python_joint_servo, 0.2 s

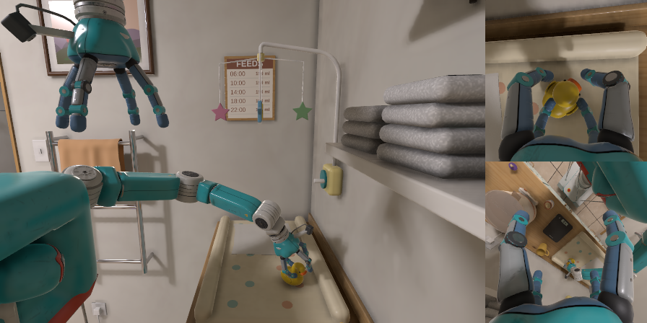R joints 136 29 -63 68 132 -115 -5, 291 10 1430, 0 0 -100, 0 100 0, 126, tips 0 -73 123, 72 0 123, 0 72 123, -72 0 123. L joints 61 57 -66 74 -121 57 -10, 641 396 953, 51 11 -86, 61 -75 26, 57, tips 0 37 122, 33 0 122, 0 -33 122, -33 0 122. Torso joints 522. Camera 489 -353 1440, -4 98 -19, 100 4 -1
right.servo_j([2.366, 0.501, -1.100, 1.182, 2.304, -2.013, -0.086])
right.gripper.move(0.126)
right.move_thumb(0.000, -0.073, 0.123)
right.move_index(0.072, 0.000, 0.123)
right.move_middle(0.000, 0.072, 0.123)
right.move_ring(-0.072, 0.000, 0.123)
left.servo_j([1.071, 0.990, -1.155, 1.291, -2.112, 0.996, -0.168])
left.gripper.move(0.057)
left.move_thumb(0.000, 0.037, 0.122)
left.move_index(0.033, 0.000, 0.122)
left.move_middle(0.000, -0.033, 0.122)
left.move_ring(-0.033, 0.000, 0.122)
torso.move(0.522)

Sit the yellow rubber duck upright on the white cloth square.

right.servo_j([2.365, 0.501, -1.100, 1.183, 2.304, -2.013, -0.086])
left.servo_j([1.066, 0.986, -1.157, 1.284, -2.117, 0.988, -0.167])
left.gripper.move(0.073)
left.move_thumb(0.000, 0.043, 0.123)
left.move_index(0.043, 0.000, 0.123)
left.move_middle(0.000, -0.044, 0.123)
left.move_ring(-0.044, 0.000, 0.123)
